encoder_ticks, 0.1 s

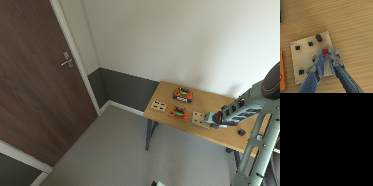R joints 0 43 -2 115 -20 -13 15, 627 6 35, 57 5 -82, 10 -100 1, 11. Torso joints 336. Base. Camera -9 179 699, 63 39 -67, 53 -85 0
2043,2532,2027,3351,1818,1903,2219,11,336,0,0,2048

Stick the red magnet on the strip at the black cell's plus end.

2049,2515,2034,3356,1814,1915,2220,0,336,0,0,2048
